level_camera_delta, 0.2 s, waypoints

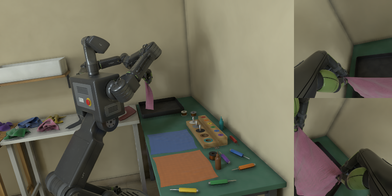R -47 403 1765, 11 98 15, 88 -17 45, 0, tips 16 47 123, 22 54 127, 3 45 125, -13 47 122, -28 49 109. L -69 405 1946, 21 98 -6, -80 14 -58, 0, tips 12 -44 124, 22 -51 126, 2 -49 125, -13 -47 122, -28 -48 109. Base. Camera 663, -4 29 96, 99 12 0

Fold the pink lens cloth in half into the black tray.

R503506500500500500501t505536477i496472486m503490494r500501500l500500500 L503506501500500500500t508462477i496525487m503511494l500500500 B500500500
